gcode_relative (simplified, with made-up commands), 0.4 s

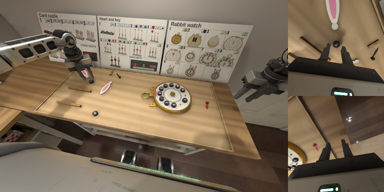R 438 -380 90, 0 0 -100, -20 -98 0, 35. L 478 412 52, 0 -1 -100, 56 -83 0, 35. Base. Head 10 53. Camera 113 13 438, 59 10 -80, 17 -98 0

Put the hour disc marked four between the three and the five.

T2 G91 G1 X0.8 Y-0.2 Z-5.7
